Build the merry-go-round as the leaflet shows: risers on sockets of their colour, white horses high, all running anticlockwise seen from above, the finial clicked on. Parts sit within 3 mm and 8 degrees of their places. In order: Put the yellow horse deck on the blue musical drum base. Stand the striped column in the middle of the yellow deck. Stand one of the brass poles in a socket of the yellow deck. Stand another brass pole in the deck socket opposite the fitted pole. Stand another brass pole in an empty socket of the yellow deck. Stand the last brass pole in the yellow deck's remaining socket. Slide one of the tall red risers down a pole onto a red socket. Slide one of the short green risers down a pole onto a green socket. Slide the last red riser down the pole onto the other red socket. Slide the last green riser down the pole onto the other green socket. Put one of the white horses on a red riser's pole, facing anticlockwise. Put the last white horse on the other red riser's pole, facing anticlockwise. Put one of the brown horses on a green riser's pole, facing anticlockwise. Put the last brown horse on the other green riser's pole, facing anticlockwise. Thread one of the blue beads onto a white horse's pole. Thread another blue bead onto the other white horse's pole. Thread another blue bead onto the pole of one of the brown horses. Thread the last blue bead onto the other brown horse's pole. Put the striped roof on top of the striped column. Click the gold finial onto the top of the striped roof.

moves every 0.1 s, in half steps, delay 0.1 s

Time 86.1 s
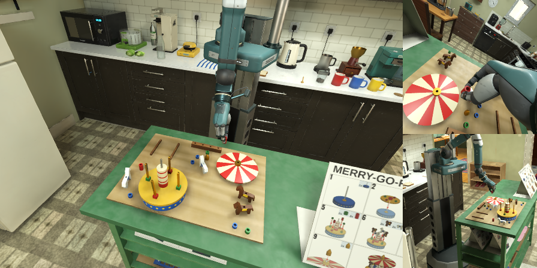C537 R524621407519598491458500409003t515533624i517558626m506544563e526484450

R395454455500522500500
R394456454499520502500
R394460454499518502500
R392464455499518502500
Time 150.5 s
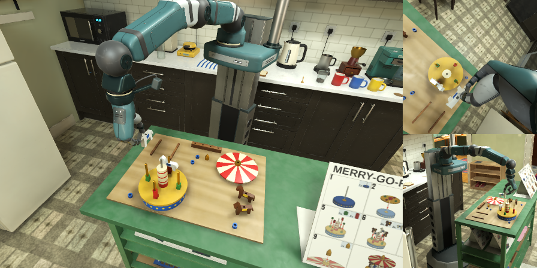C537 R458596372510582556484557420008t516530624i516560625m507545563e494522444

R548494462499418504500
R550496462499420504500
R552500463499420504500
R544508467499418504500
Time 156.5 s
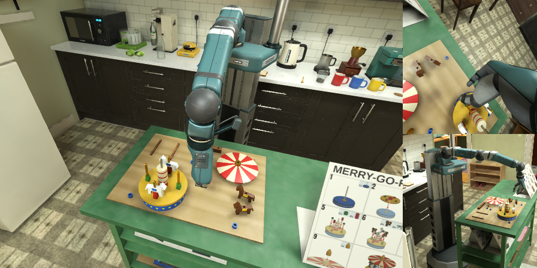C537 R506614353507583555489556418014t516526624i515568625m506543574e519537434

R533520494502578497500
R531526494502578497500
R528532495502578497500
R527538496501578498500
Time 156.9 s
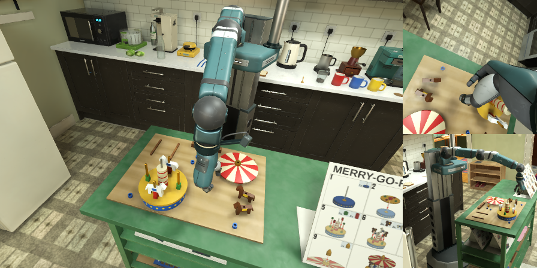C537 R514618351538581544449558436014t516526624i515568625m506543574e521536433

R527542499501578498500
R527544499501578498500
R530548499503576499500
R537558499503562499500
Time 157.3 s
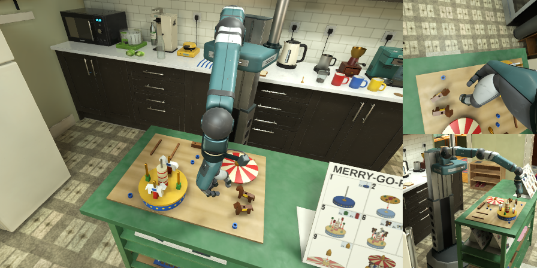C537 R521627350557580519425560473014t516526624i515568625m506543574e523535433

R542562499501542498500
R529544500500522500500
R512516501
hold
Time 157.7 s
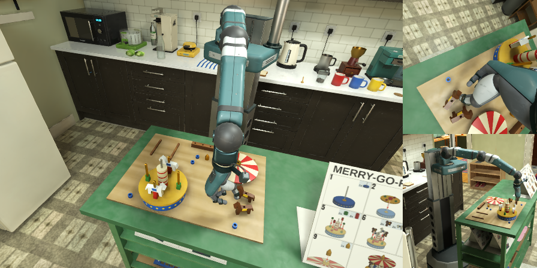C537 R527637349560580504420560494014t516526624i515568625m506543574e527541432

hold
hold
R500500500
R507510500500498500500t499496500i500504500
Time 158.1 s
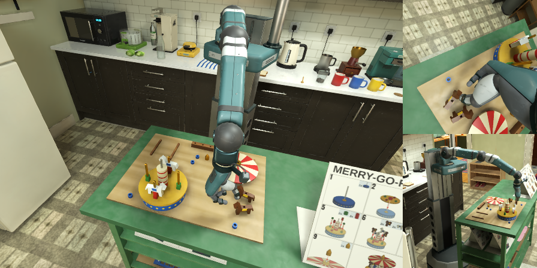C537 R527637349560580504420560494014t516526624i515568625m506543574e527541432

R522530503500494500500
R531542504500492500500
R529540503500494500500t500498500
R519526501
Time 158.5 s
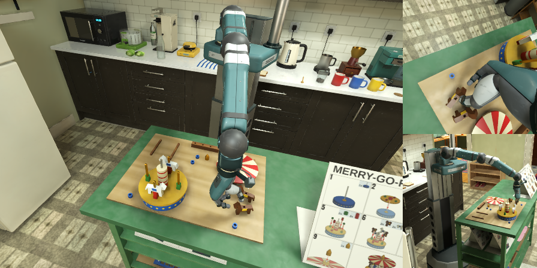C537 R532643349560580507421560491020t515523624i515571625m506544574e529545433

R509512501
hold
hold
Rt500505500i500495500
hold
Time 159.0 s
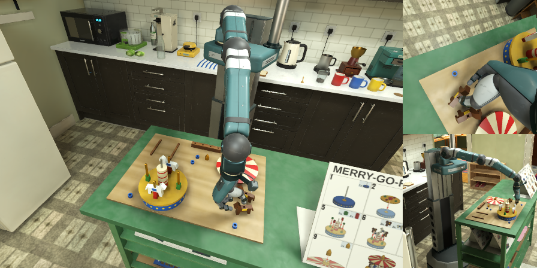C537 R534645350560580507421560491021t515522624i515572625m506544574e530549433

Ri500495500
Rt500503500i500494500
Rt500503500i500495500
Rt500503500i500494500
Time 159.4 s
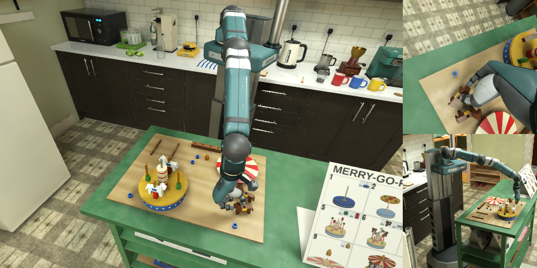C537 R534645350560580507421560491012t515527624i515565626m506544574e530549433

Rt500503500i501494500
Rt500504500i501494500
Rt500502500i500496499
Rt501508498i501492497m500500498
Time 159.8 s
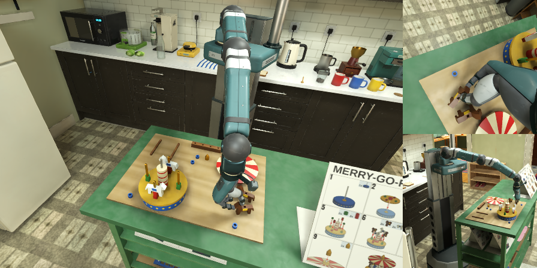C537 R534645350560580507421560491009t515529624i516561626m506544574e530549433

Rt501513496i502488495m500500497
Rm500500497
Rt501514496i502487496m500500497
Rm500500497
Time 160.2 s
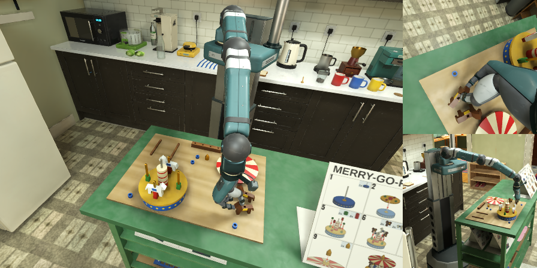C537 R534645350560580507421560491007t515530624i516559625m506544572e530549433

Rm500500497
Rm500500497
hold
R499496502m500500497
